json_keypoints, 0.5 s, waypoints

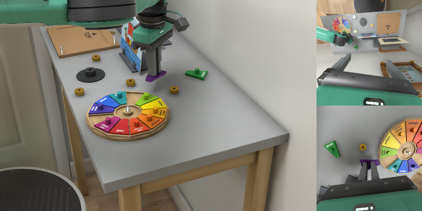R 527 -112 863, 0 0 -100, -63 -78 0, 11. L 516 87 1308, 0 0 -100, 0 100 0, 110. Camera 425 -1093 1383, 9 84 -54, 99 -13 -2
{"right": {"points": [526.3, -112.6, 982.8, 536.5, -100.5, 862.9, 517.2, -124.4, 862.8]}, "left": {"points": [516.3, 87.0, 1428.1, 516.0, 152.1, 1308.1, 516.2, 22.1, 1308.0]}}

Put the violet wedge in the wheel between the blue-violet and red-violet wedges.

{"right": {"points": [473.1, -161.0, 982.2, 470.8, -151.4, 862.2, 475.7, -170.8, 862.2]}, "left": {"points": [515.9, 86.7, 1428.3, 515.8, 151.8, 1308.3, 515.9, 21.8, 1308.2]}}
